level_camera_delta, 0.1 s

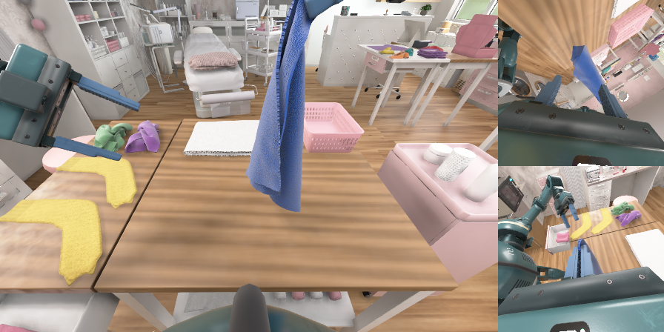R 80 4 304, -87 50 2, 2 -1 100, 3. L -192 150 264, 81 55 20, 28 -66 70, 70. Base. Head 0 40. Camera 1279, 0 64 77, 100 0 0

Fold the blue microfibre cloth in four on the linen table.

R500500500500500500497 L500500500500500500500 B500500500
